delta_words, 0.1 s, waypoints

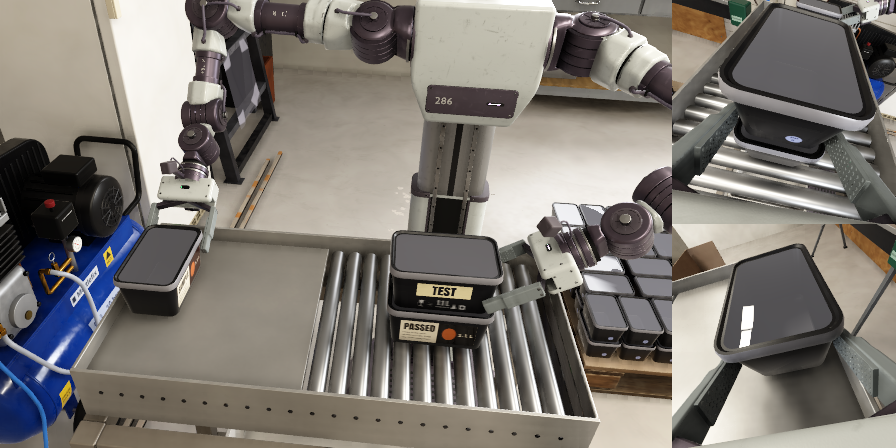R -307 686 890, -9 50 -86, -99 0 11, 104. L 253 624 707, -86 51 4, 7 4 100, 97. Camera 736, 1 58 81, 100 -1 0

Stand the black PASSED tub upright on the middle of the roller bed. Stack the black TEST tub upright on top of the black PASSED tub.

R up 1 away 1 close 40 L right 0 tipaway 0 open 7
